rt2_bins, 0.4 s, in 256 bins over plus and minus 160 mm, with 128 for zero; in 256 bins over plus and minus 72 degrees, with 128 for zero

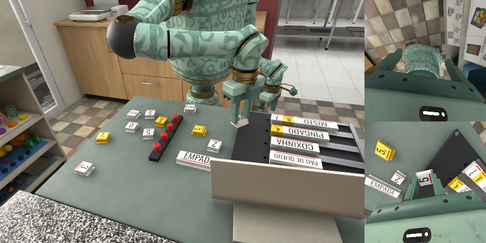R 410 -305 932, 1 0 -100, 26 97 0, 33. L 345 44 734, 0 0 -100, 0 -100 0, 110. Base. Camera 683 -794 1312, -60 55 -58, 71 70 -6

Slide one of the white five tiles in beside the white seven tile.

0 143 193 125 128 128 181 255 128 128 128 128 128 128 0 128 128 128
